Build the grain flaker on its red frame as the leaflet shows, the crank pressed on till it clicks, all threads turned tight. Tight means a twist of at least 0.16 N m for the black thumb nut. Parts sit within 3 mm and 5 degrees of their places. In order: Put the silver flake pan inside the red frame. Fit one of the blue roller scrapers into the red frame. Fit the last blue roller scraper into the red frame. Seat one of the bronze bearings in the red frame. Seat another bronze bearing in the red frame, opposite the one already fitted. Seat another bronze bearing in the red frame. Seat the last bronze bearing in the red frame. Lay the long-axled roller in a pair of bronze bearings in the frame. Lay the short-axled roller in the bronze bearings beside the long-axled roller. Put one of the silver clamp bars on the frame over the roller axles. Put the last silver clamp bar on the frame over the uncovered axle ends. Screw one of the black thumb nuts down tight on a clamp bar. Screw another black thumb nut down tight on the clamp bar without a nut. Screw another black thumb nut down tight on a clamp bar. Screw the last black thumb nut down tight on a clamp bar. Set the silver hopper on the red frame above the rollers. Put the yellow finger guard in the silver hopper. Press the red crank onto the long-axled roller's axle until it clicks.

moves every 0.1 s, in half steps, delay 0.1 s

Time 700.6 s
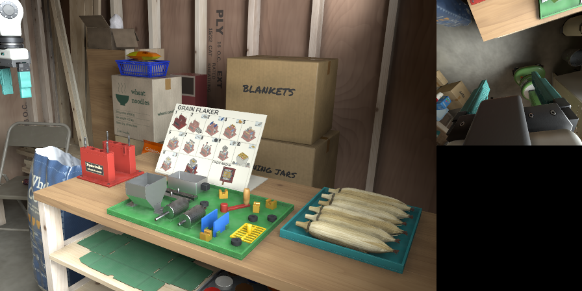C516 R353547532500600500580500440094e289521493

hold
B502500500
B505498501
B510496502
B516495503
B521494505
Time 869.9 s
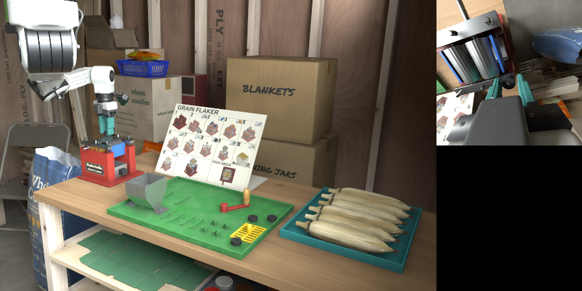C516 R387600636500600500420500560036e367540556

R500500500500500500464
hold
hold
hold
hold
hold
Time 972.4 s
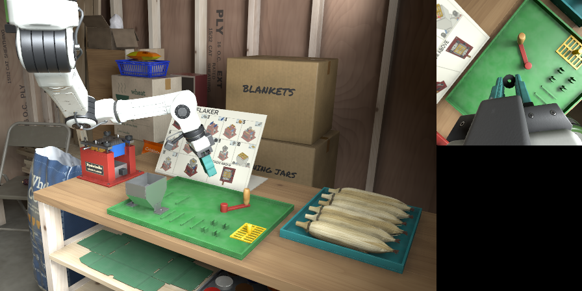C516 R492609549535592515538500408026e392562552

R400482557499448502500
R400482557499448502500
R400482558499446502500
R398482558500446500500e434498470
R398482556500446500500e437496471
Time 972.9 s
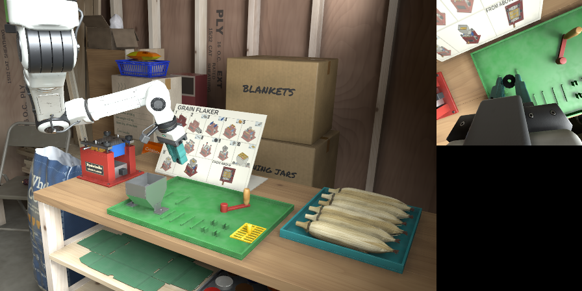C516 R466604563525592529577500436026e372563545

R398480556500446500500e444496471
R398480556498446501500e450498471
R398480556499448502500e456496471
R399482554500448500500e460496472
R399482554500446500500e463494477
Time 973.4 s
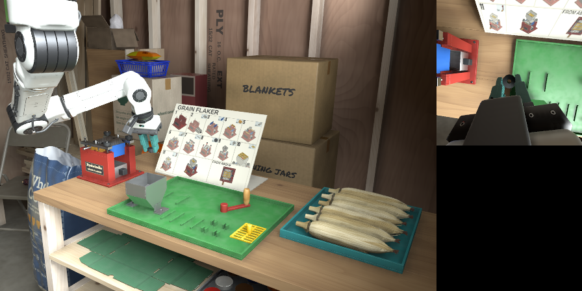C516 R440599578509593537598499478026e357563537

R397480553499446502500e468492480
R399480554499448502500e473492484
R400480552500448500500e477492485
R400480552500446500500e476484491
R398480550502446501500e470462502
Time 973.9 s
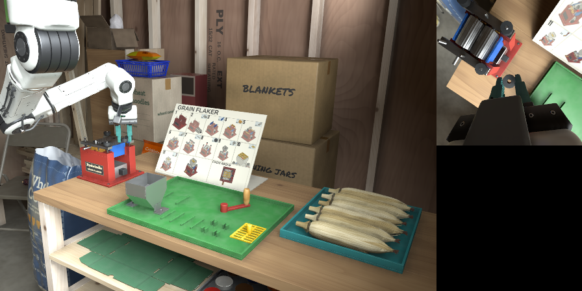C516 R413594592491593536596499526026e349561532

R398482550499448502500e469454508
R400480550500448500500e469446512
R400482550500446500500e478456510
R401488548502448501500e488472507
R410502545500452500500e498488506
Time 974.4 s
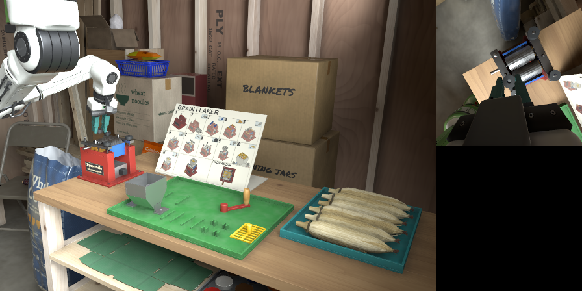C516 R387589605475593527573500568026e342550533

R422512538500460500500e503496505
R449524525500474500500e506504502
R476530512501486502500e505510497
R493522504
hold
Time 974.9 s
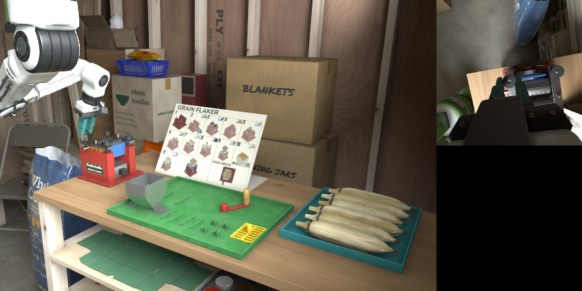C516 R372594612468593520553500585026e342549534

hold
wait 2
R502502499
R502504499
R502506501
R500508500
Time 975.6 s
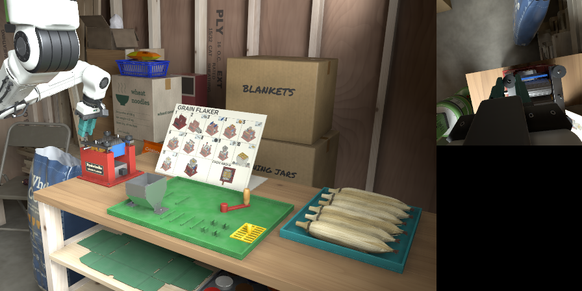C516 R373595612468593520553500585026e342550534

R500510500
R501510498
R501510498
R500510500
R498510499
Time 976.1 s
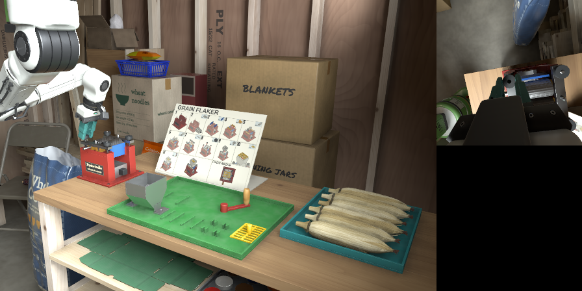C516 R373598612468593520553500585026e343551533

hold
hold
R500502500500500500510
hold
hold
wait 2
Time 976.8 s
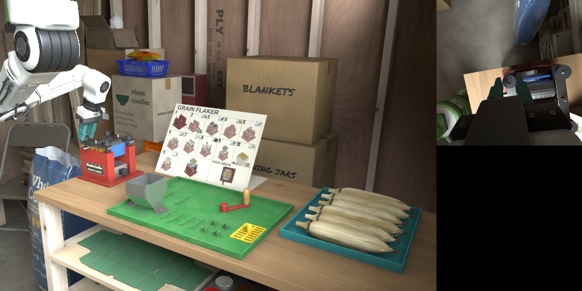C516 R372599612468593520553500585036e343552533

R500500500
R500500500498500493500
R500500500492500485500
R500500500483500472500
R501502498477500464500
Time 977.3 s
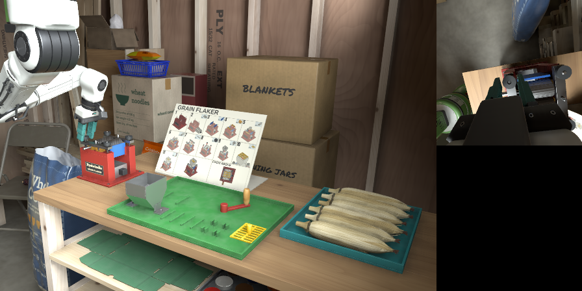C516 R372599612475595516553500585036e343552533

R501500498478500462500
R501500498482502470500
R500500500489478480500e505496510
R500500500495434490500
R500498500499402498500
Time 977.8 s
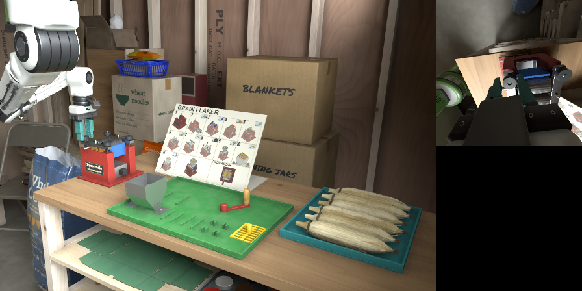C516 R373600612500600500543500591036e345553534

R501500498500392500500e515522498
R500500500500416500464
R500500500500458500500
R500500500500488500500
hold
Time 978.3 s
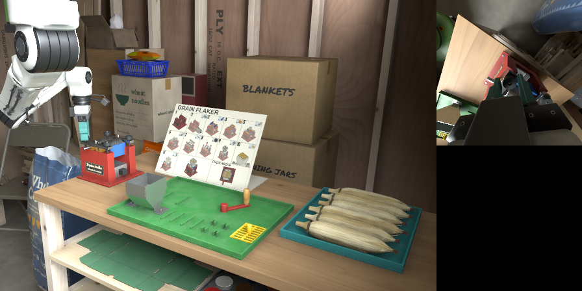C516 R373600612501600500477500597034e348557534

hold
R501498498
R501498498500524500500
R501498498500566500500
R501498498500596500500e483478501
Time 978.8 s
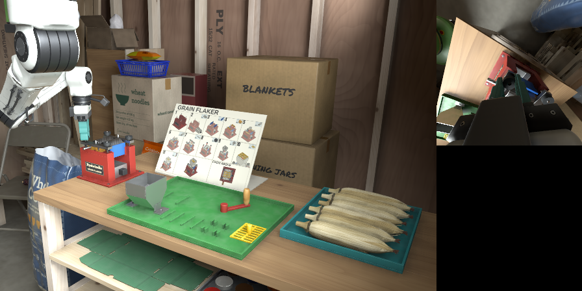C516 R373600612501600500489500599026e348556534

R501498498500608500500
R501498498502610501500
R501498498502610501500e485476502
R501498498502610501500
R500498500500610500500
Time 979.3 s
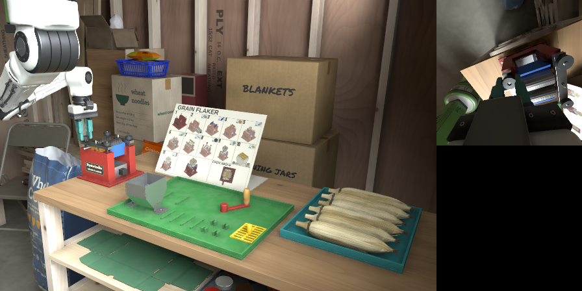C516 R373600612500600500575500566026e344551535

R500498500500610500500
R501498498502610499500e487478502
R501498498500608500500
R501498498500608500500
R501498498500610500500
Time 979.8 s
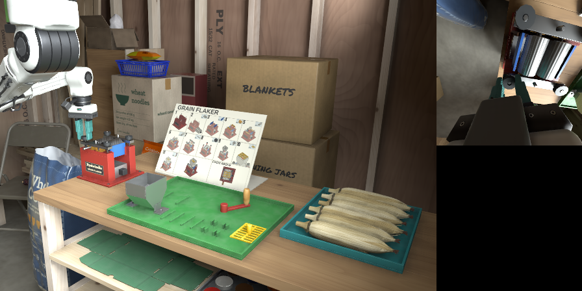C516 R372600612500600500597500474026e341545535

R501498498500610500500e491478504
R501498498501608498500
R501498498501608498500
R501498498500610500500
R502498499500610500500e495480503
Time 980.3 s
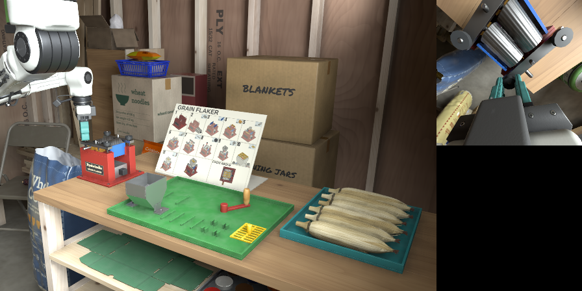C516 R372600612500600500532500405026e340541536

R502498499500608500500
R501498498500608500500
R501498498500610500500
R501496498500610500500e493480502
R501496498501610498500
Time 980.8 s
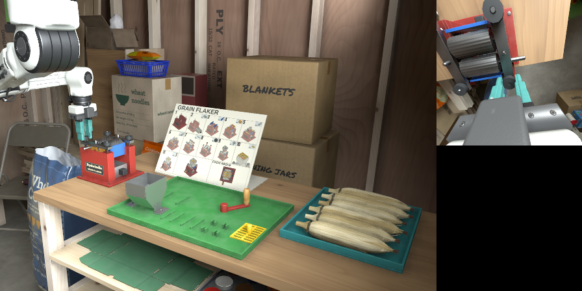C516 R372600612500600500439500421026e339537537

R501496498501610498500
R501496498500608500500
R501496498500608500500e496484501
R501496498501586498500
R501496498500544500500
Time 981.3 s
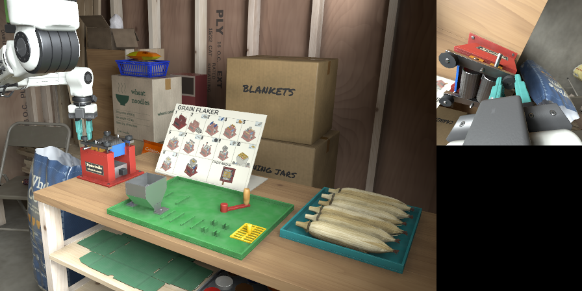C516 R372600612500600500400500505026e338534538

hold
hold
R501496498500500500510
hold
hold
hold
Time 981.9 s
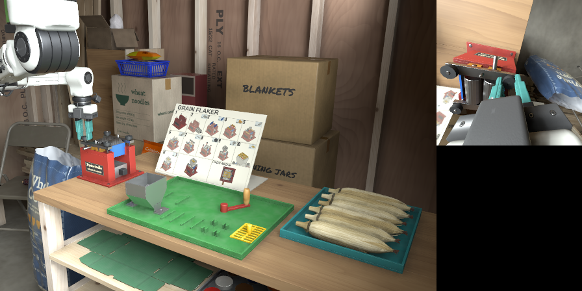C516 R373600612500600500401500517028e338533538

R500500500500496500500
R500502500500484500500
R501502498500466500500
R501500498500432500500
R500500500500402500500e501510496
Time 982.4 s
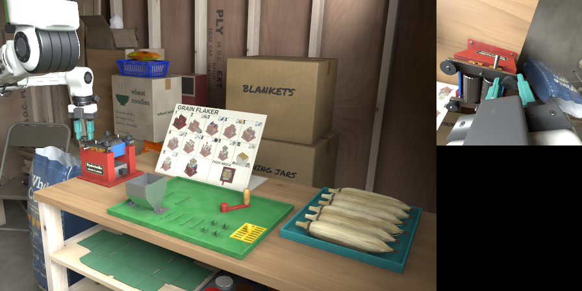C516 R373600612500600500400500505036e338534537

R500500500500388500500
R500500500500386500500e502510499
R500500500500386500500
R500498500500386500500
R500498500500386500500e502510499
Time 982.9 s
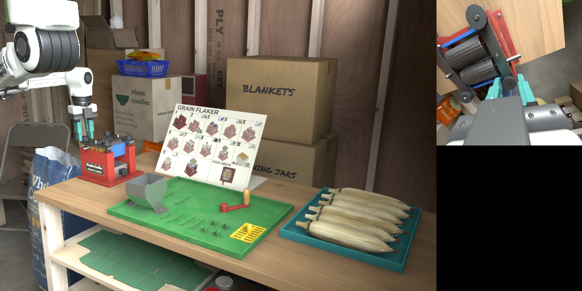C516 R373600612500600500439500421036e338537537

R501500498500386500500
R500498500500386500500
R500500500498386499500
R500500500498386499500e506514500
R500500500500386500500
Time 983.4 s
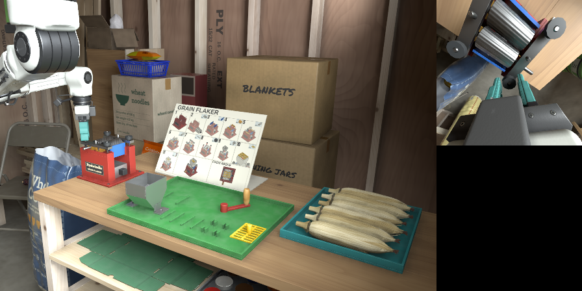C516 R373600612501600500536500407036e339541536

R500498500500386500500
R501500498498386499500
R500500500498386499500e509516498
R502500501499386502500
R500498500499386502500
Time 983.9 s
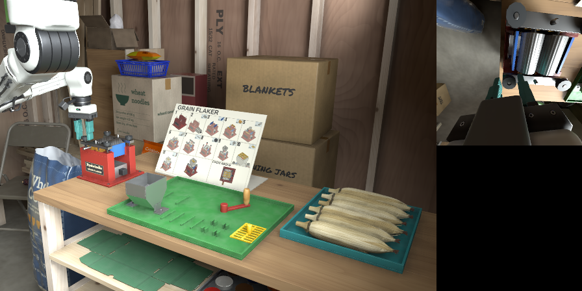C516 R373600612501600500598499483036e341546535

R502500499500386500500e509520496
R500500500500384500500
R500500500500386500500
R501500498500386500500e513522498
R501498498500386500500
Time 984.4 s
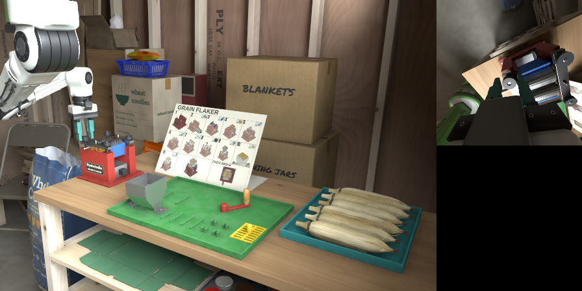C516 R373600612500600500565500576036e344551535

R500498500500386500500
R500500500498386499500e515522498
R500500500500386500500
R500500500500392500500e515518500
R500500500500430500500
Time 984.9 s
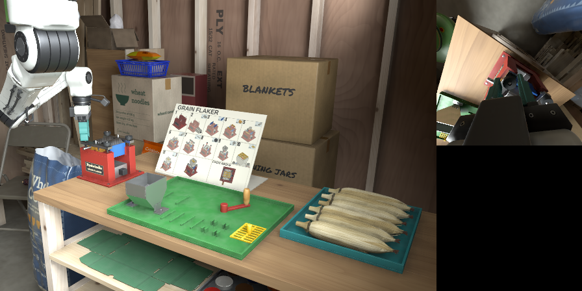C516 R372600612501600500469500595036e348557534

hold
hold
R502498499500500500464
hold
R500498500
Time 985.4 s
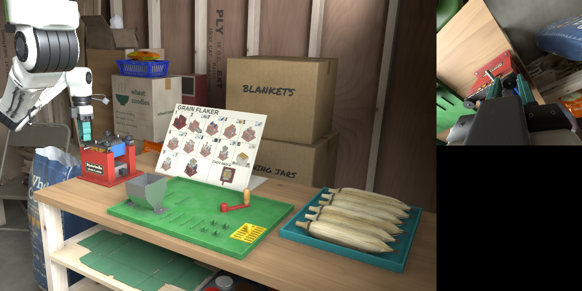C516 R373600612501600500441500581036e350559534

hold
hold
hold
R501500498500508500500
R501500498500548500500
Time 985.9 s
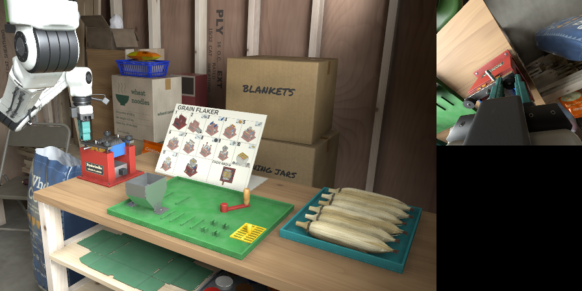C516 R372600612501600500441500581026e350559534

R501500498500588500500
R501500498500610500500e480476503
R501500498500614500500
R501500498500616500500
R501498498500616500500e485476502
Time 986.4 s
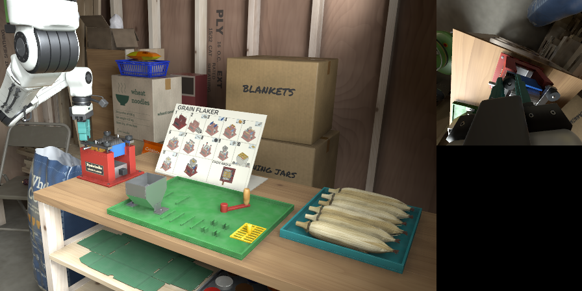C516 R372600612501600500510500599026e346554534

R501498498500616500500
R501498498500616500500
R501498498500614500500e487476502
R501498498500614500500
R501498498501616498500
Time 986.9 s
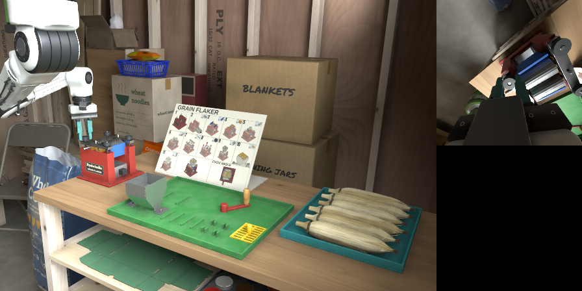C516 R372600612500600500591500542026e343549535

R501498498501616498500e487478501
R501498498501614498500
R501498498501614498500
R501498498500616500500e491480502
R501498498500616500500
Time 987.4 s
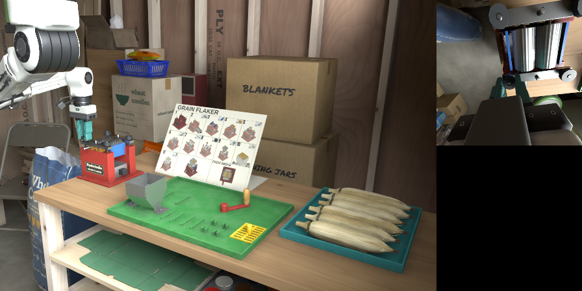C516 R372600612500600500582500443026e341544536

R501498498501616498500
R501498498500616500500e493480502
R501498498500614500500
R501498498500614500500
R501498498500616500500
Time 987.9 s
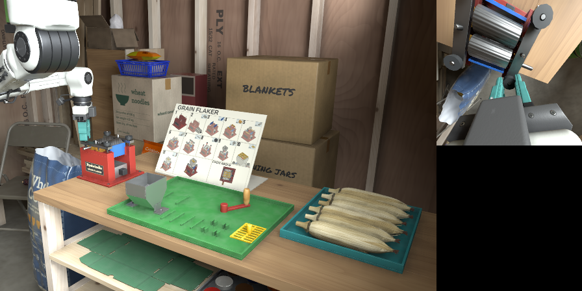C516 R373600612500600500493500400026e339539537

R501498498500616500500e495482503
R501498498500616500500
R501498498500616500500
R501498498501614498500e496486501
R501498498501608498500
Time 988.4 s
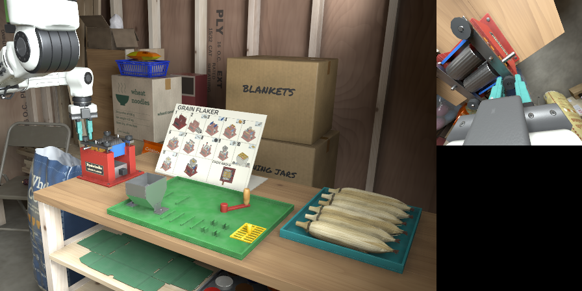C516 R373600612500600500410500456026e338535537

R501498498500570500500
hold
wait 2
R501498498500500500510
hold
hold
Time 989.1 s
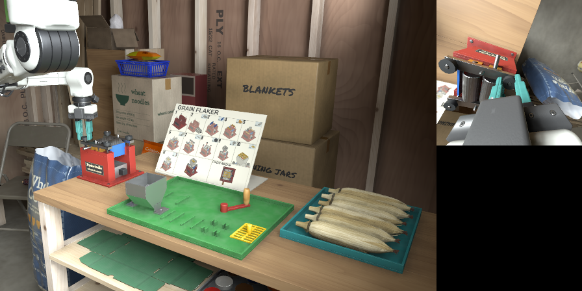C516 R372600612500600500400500506026e338533538

hold
hold
hold
hold
R500498500
R500498500500492500500
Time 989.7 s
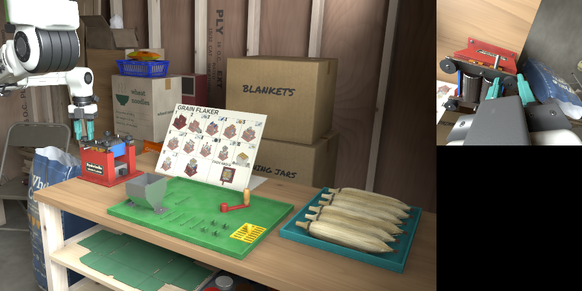C516 R373600612500600500400500506036e338533537

R500500500500476500500
R500502500500448500500
R500500500500416500500e501506498
R500500500500396500500
R500498500500388500500
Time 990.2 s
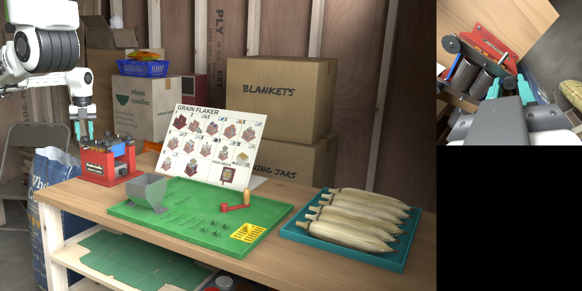C516 R373600612500600500408500461036e338535537

R500500500500386500500e501510496
R500500500500386500500
R500498500500386500500
R501500498500384500500
R501500498498384499500e505514497
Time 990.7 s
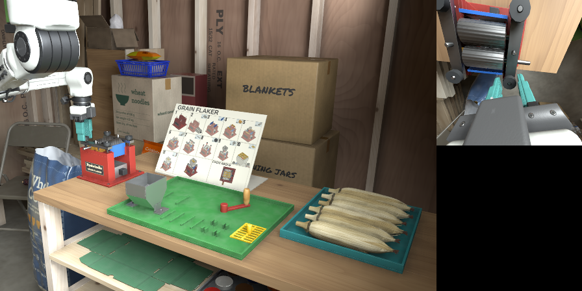C516 R373600612501600500485500401036e339538537

R500500500498386499500
R500498500500386500500
R500500500499386502500
R500498500500386500500e506516500
R502500501500386500500
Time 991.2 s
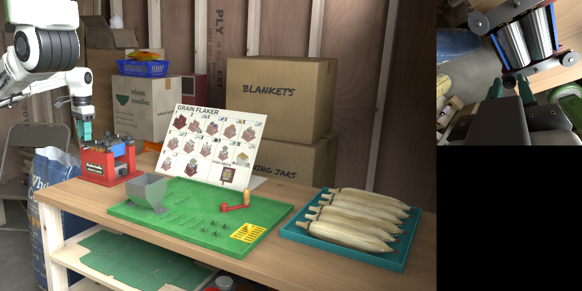C516 R372600612500600500578500437036e340543536

R500500500500386500500
R501500498498386499500e509516498
R501500498498386499500
R500500500500386500500
R502500501500386500500e511520499
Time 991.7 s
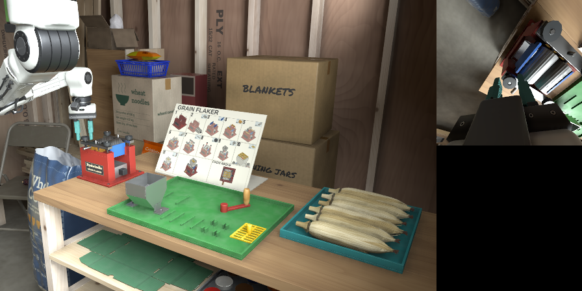C516 R372600612501600500594499534036e342547535

R500498500500386500500
R500498500500386500500
R501500498500386500500e513522498
R500500500498386499500
R500500500498386499500
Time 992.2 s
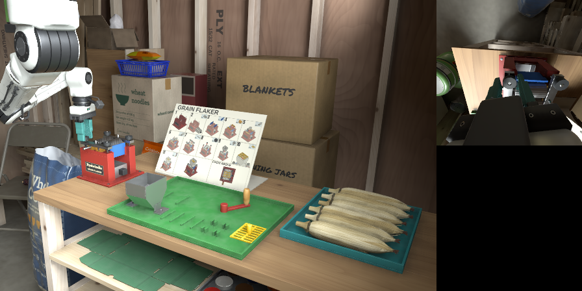C516 R373600612501600500519499598036e345553534

R500500500500384500500e516522501
R501500498499386502500
R500498500499410502500
R502500499500454500500
R500498500
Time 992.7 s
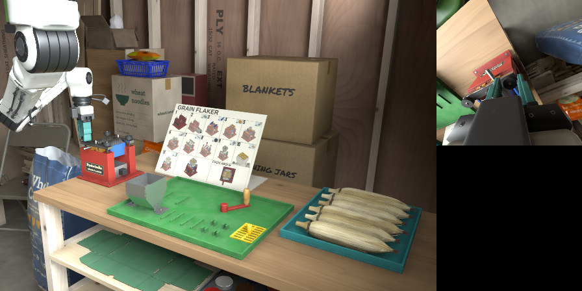C516 R373600612501600500434500576036e350559534

hold
R500500500500500500464
R500500500
hold
hold
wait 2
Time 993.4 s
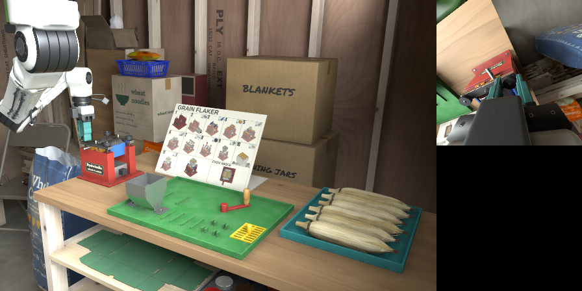C516 R373600612501600500433500574028e350560534

hold
hold
R501498498500524500500
R501498498500566500500e485482502
R501498498500598500500
R501498498500608500500
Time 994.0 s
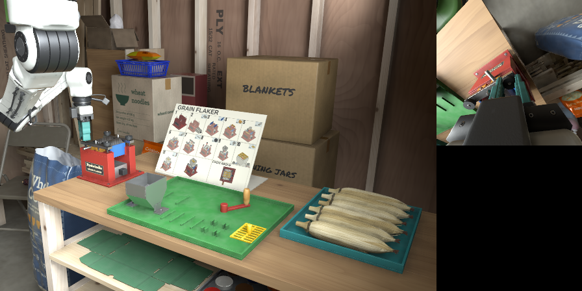C516 R372600612501600500449500586026e349558534

R501498498500608500500e483476501
R501498498500610500500
R501498498500610500500
R501498498500610500500e485478502
R501498498500608500500
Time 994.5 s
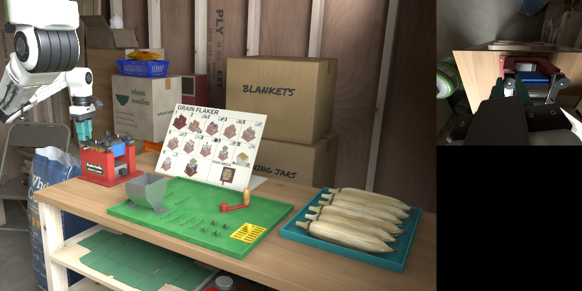C516 R372600612500600500543500590026e345552535

R501498498500608500500
R501498498500610500500e487476501
R501498498500610500500
R501498498501608498500
R501498498501608498500e489480501
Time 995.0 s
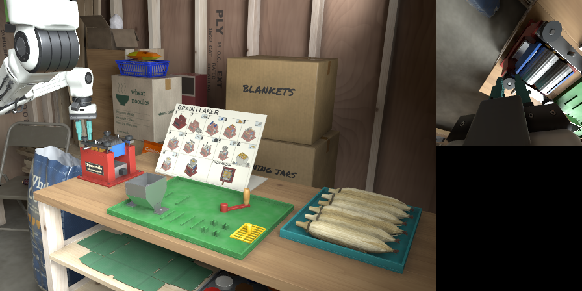C516 R372600612500600500599500514026e342547535

R501498498501610498500
R501498498501610498500
R501498498501608498500
R501498498500608500500e491480502
R501498498500610500500
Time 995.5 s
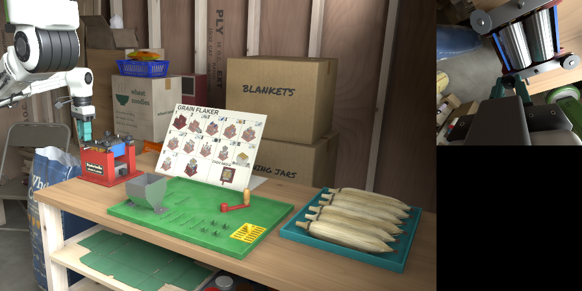C516 R372600612500600500567500426026e340542536

R501498498501610498500
R501498498500610500500e494484500
R501498498500608500500
R501498498500608500500
R501498498500610500500e495482503
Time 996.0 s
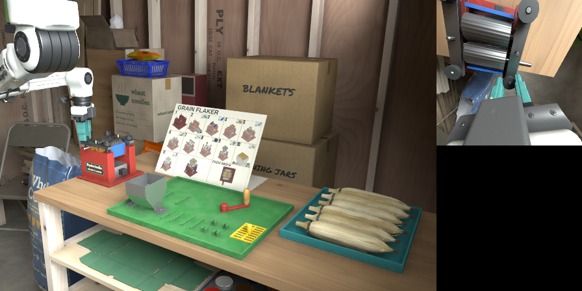C516 R372600612500600500475500403026e339538537

R501498498500610500500
R501498498500608500500
R501498498500608500500
R501496498500610500500e496484501
R501496498500586500500
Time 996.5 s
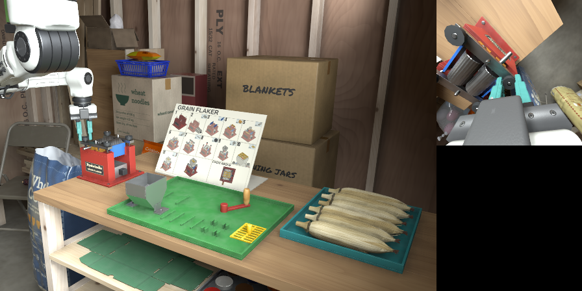C516 R372601612500600500406500467026e338535537

R501496498500544500500
hold
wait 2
R501496498500500500510
hold
hold
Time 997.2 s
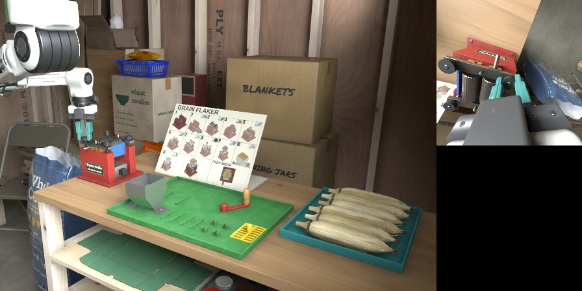C516 R372601612500600500400500506026e338533538

hold
hold
hold
R500500500500490500500
R500502500500476500500
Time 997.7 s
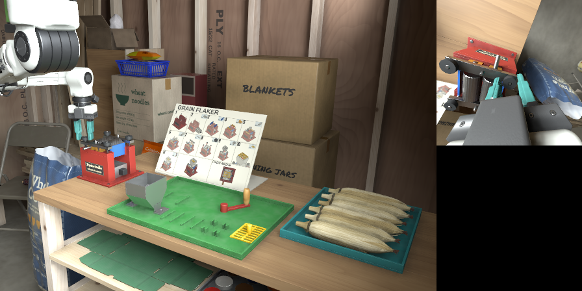C516 R373600612500600500400500505036e338533537

R500502500500450500500
R500500500500416500500e501506498
R500500500500394500500
R500500500500388500500
R500500500500386500500e501510496
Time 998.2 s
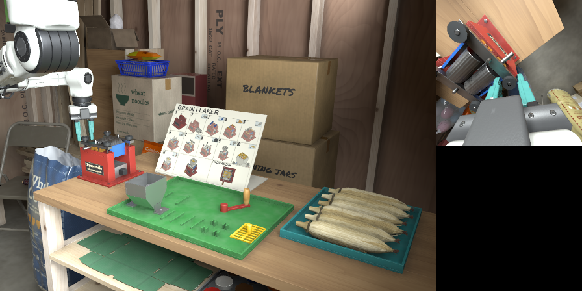C516 R372601612500600500418500443036e338535537

R501498498500386500500
R500498500500386500500
R500500500500386500500
R501500498498384499500e505514497
R500498500500386500500
